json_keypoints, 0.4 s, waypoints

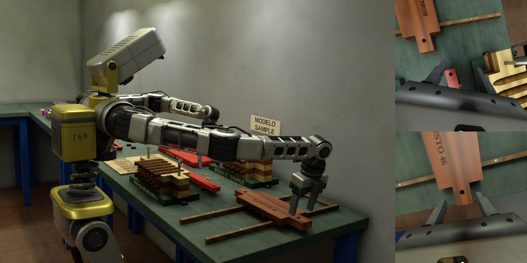R 489 -513 938, 0 20 -98, 100 0 0, 68. L 408 -124 983, -21 -41 -89, -90 43 1, 68. Base. Camera -403 -1316 1400, 52 83 -19, 85 -53 3
{"right": {"points": [489.3, -537.4, 1055.3, 445.6, -513.4, 937.7, 533.4, -513.2, 937.8]}, "left": {"points": [433.7, -74.6, 1089.3, 368.9, -105.0, 983.5, 447.8, -142.9, 982.2]}, "base": [0.0, 0.0, 0.000]}

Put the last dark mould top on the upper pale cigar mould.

{"right": {"points": [490.0, -537.6, 1049.9, 446.2, -513.4, 932.4, 533.9, -513.3, 932.5]}, "left": {"points": [490.2, -145.5, 1032.9, 446.0, -212.6, 933.6, 533.6, -212.8, 933.4]}}
